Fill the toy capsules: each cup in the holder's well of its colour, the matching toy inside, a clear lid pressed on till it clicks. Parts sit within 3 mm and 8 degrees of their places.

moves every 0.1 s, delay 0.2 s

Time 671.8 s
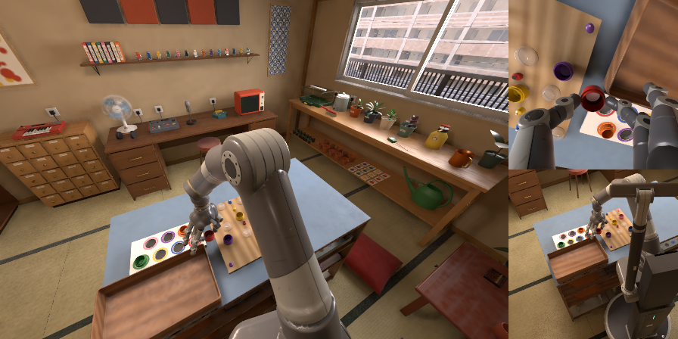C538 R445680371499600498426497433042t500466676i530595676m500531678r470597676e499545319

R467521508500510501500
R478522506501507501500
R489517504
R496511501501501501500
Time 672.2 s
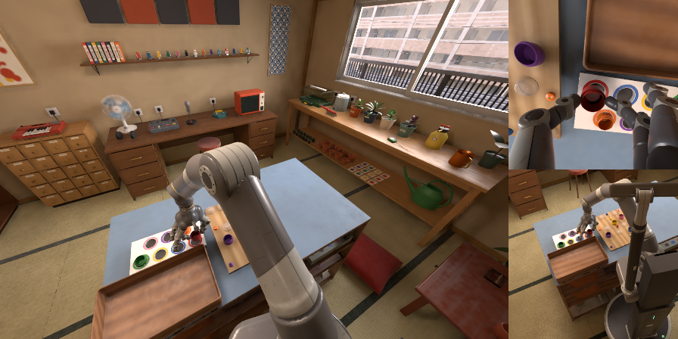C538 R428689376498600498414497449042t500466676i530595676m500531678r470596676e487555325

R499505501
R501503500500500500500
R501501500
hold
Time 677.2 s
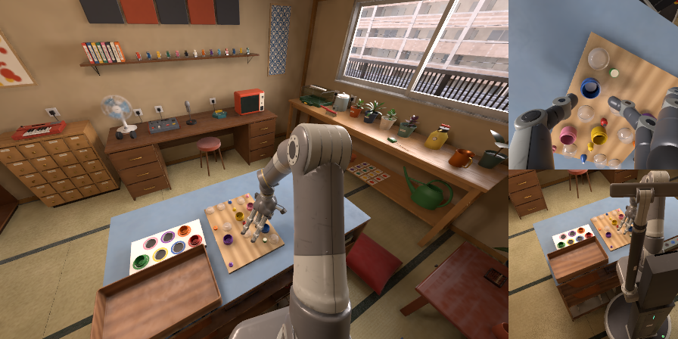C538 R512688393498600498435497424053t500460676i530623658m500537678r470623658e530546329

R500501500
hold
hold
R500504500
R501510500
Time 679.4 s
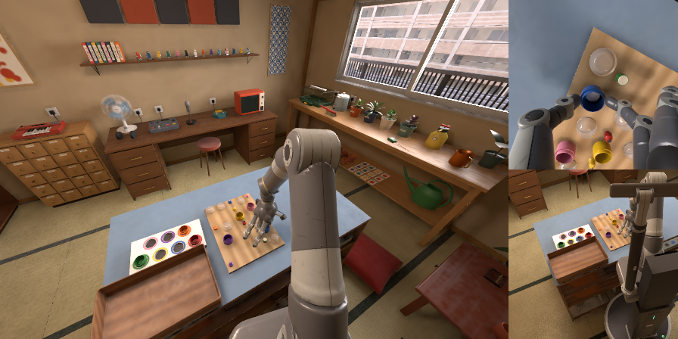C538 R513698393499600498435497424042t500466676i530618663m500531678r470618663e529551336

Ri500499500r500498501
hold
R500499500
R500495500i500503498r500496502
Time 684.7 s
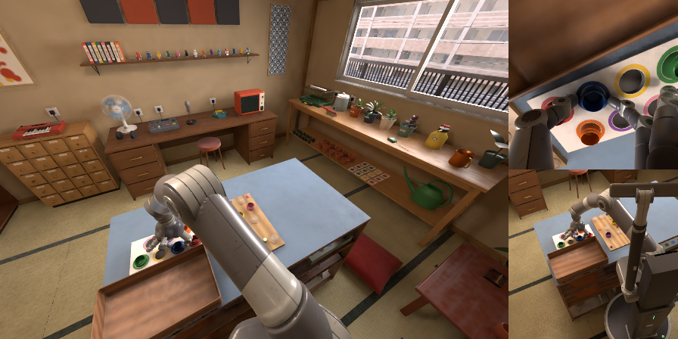C538 R408699368497600500400497500053t500460676i530616664m500537678r470619662e468566319

hold
Ri500505496
R500495500i500504496
R501489500
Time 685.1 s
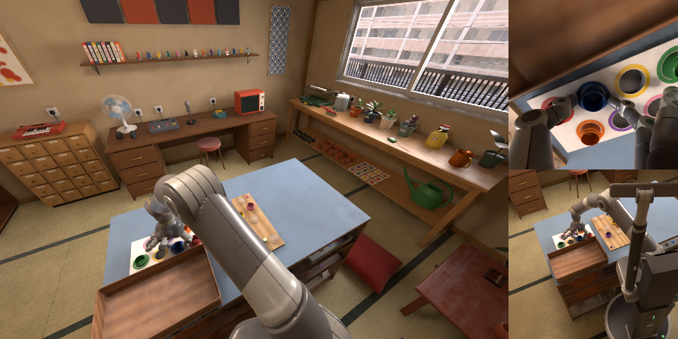C538 R408699368497600500400497500053t500460676i530620661m500537678r470624657e468566319

R506481503i500504496
R514476509500501500500
R526477517500502500500
R537482523500503500500
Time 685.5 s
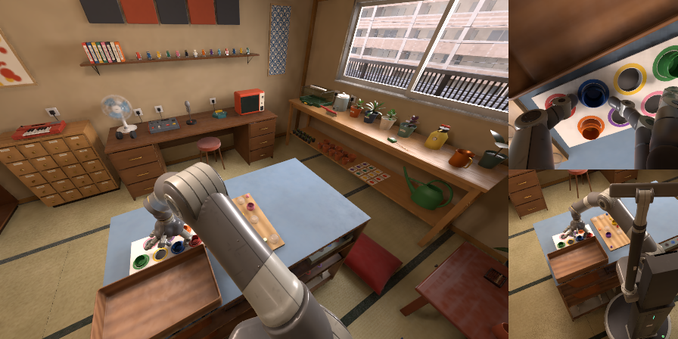C538 R409694368497600500400497500053t500460676i530621661m500537678r470624657e470563319

R543489527500504500500
R545494528500505500500
R546498529499505500500i500505496
R546499529499505499500
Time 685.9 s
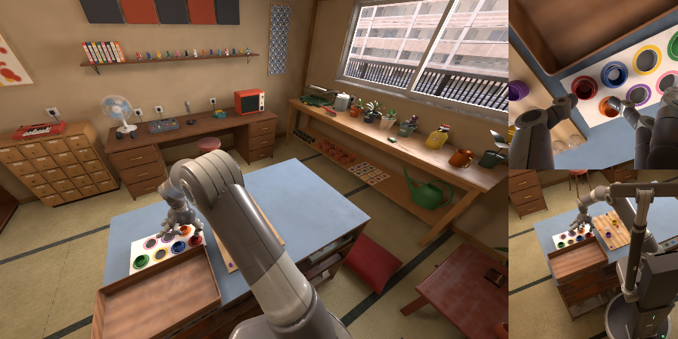C538 R423686377497600501400497505053t500460676i530621660m500537678r470624657e479557321

R546500529500506499500i500503497
R545501528500506500500
R545500528500505500500
R546500529500505500500
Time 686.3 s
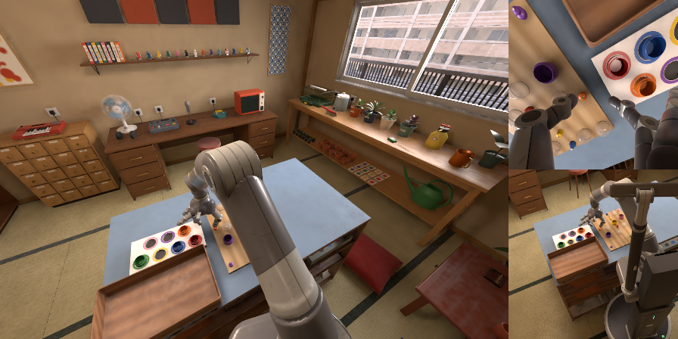C538 R443686390497600500401497513053t500460676i530625657m500537678r470624657e489555326

R545500528500505500500e515502511
R543500526500505499500e514503511
R537501523500505499500e514504511
R530502519501504500500e511504509
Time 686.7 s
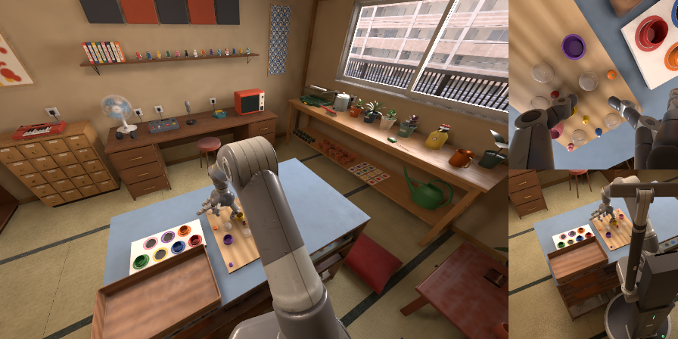C538 R463686403497600500402497520053t500460676i530625656m500537678r470624657e497555332

R519503512
R510504506500501500500
R504504503
hold
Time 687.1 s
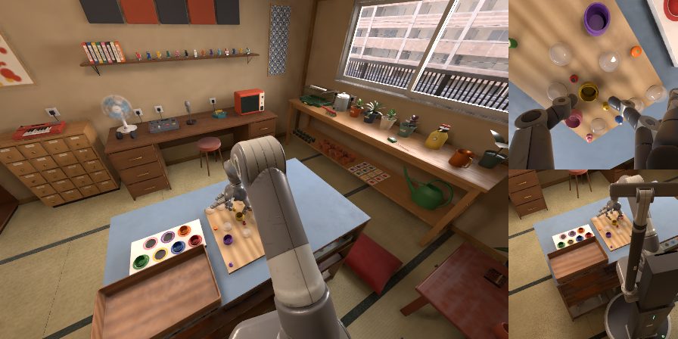C538 R477687411497600501403497526053t500460676i530625656m500537678r470624657e502557336

hold
hold
R500500500
hold
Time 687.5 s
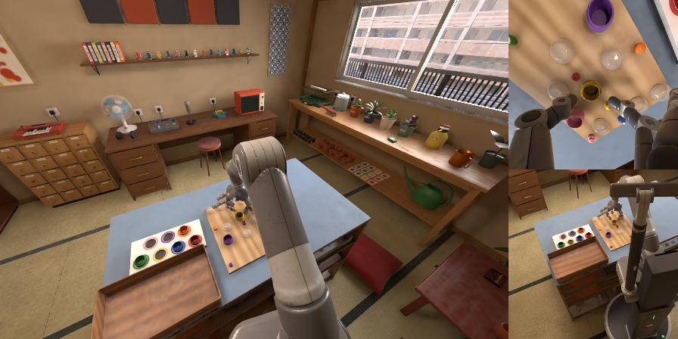C538 R478688412497600500404497526053t500460676i530625656m500537678r470624657e502558337

R500501500
R500505500
R501510500
R502518500
R503523500
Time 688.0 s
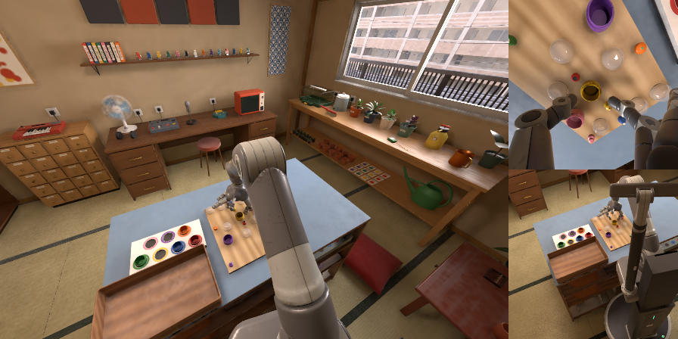C538 R478689412497600501404497526053t500460676i530625656m500537678r470624657e502558337

R502520500
R500512500
R500505500
hold
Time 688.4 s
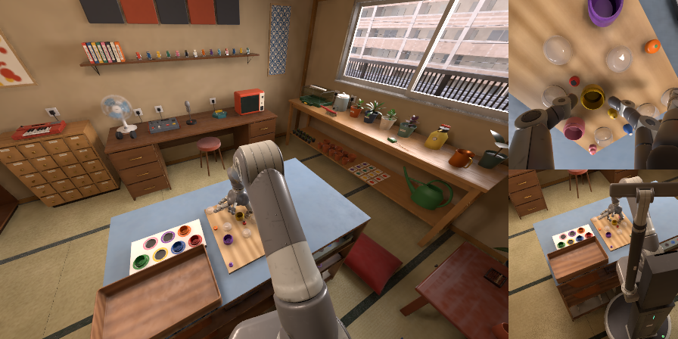C538 R479697412497600500404497526053t500460676i530625656m500537678r470624657e502562341

hold
Rt500505500m500496500
Rm500495500
Rt500505500m500495500
Rt500506500m500495500
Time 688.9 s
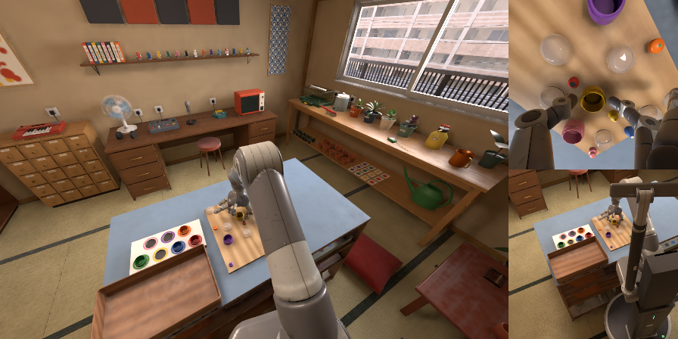C538 R479699412497600501404497526052t500461676i530625656m500536678r470624657e502563341

Rm500495500
Rt500502499i500498501m500496499r500499501
Rt500505498i500493506m500491497r500496504
Ri500493506m500490497r500493506
Rt500507498i500492506r500492506
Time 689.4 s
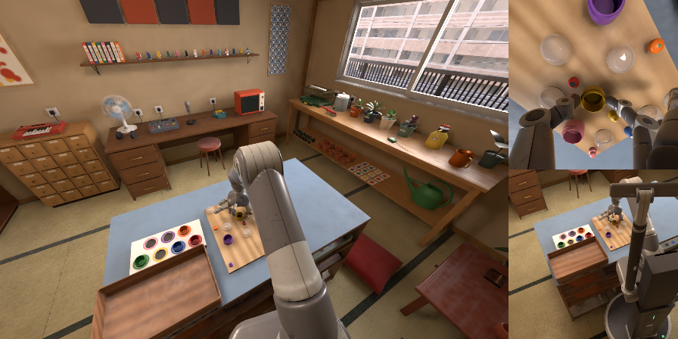C538 R479698412497600501404497526043t500466676i530624657m500532678r470624657e502563341

Ri500492506m500491498r500492506
Ri500492506r500492506
Ri500492505r500492505
Ri500492505r500492505
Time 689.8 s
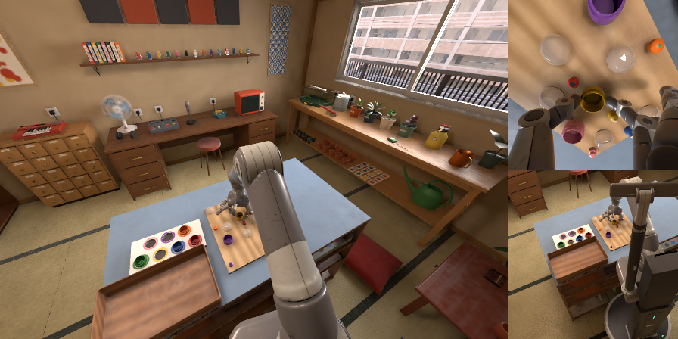C538 R479699412497600501404497526042t500466676i530614665m500531678r470615665e502563341

R500499500i500492505r500492505
R500495500t500506499i500492505r500492505
R499489499i500492504r500492505
R492482495i500493504r500492504
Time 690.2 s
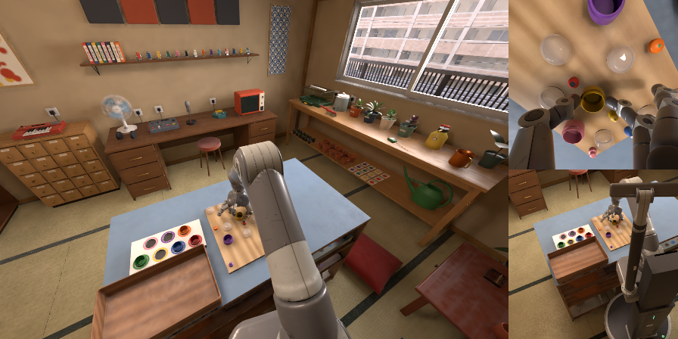C538 R479698412497600501404497526042t500466676i530605671m500531678r470605671e502563341

R483478490i500494503
R471480483
R462486477r500498501
R455492474
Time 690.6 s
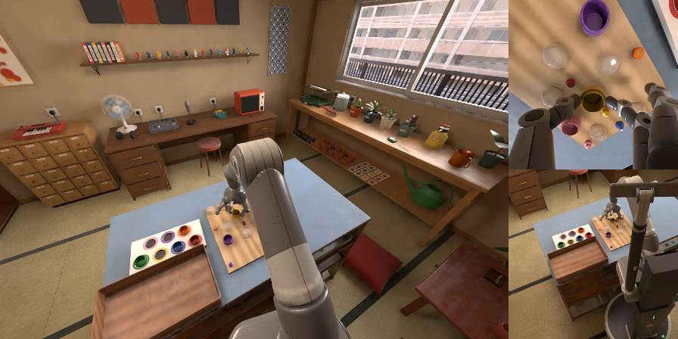C538 R473690409497600501404497526042t500466676i530596676m500531678r470596676e501559337

R454497473
R454499472
R454500472
R453500472
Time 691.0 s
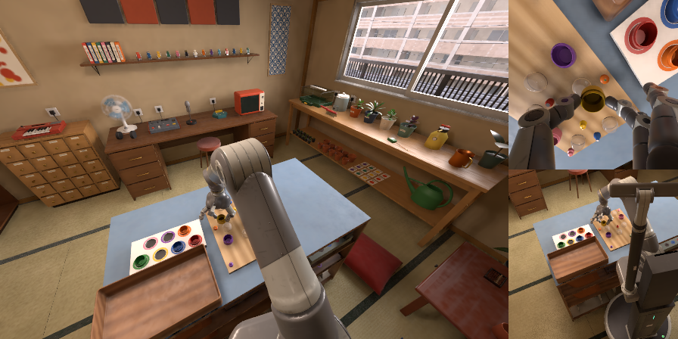C538 R454687397497600501404497526042t500466676i530595676m500531678r470595676e493556330

R453500472
R453500472e475505484
R453500472
R454500472
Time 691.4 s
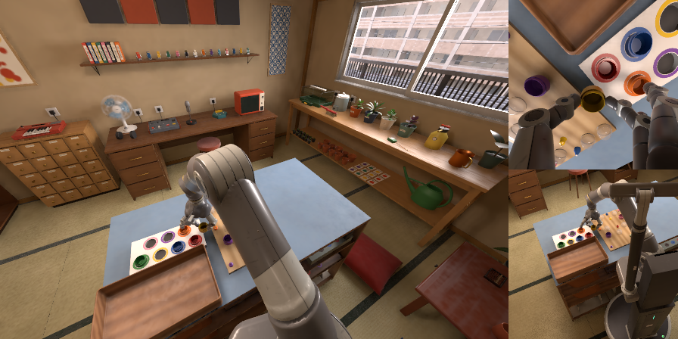C538 R433687385497600501404497526042t500466676i530595676m500531678r470595676e484556324

R454500473
R454500473
R454500472
R454500472
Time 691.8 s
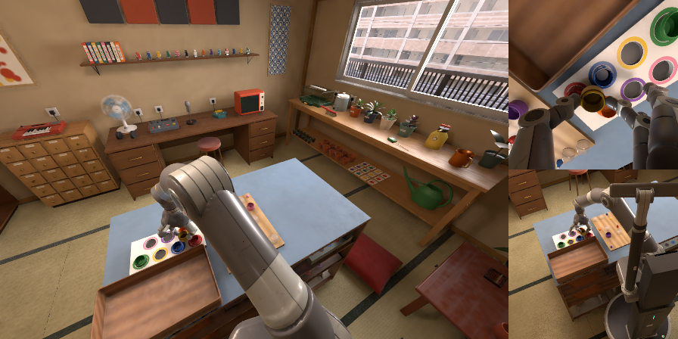C538 R413687373497600501404497526042t500466676i530595676m500531678r470595676e473559317

R457500475
R468506481
R480512488
R491513495
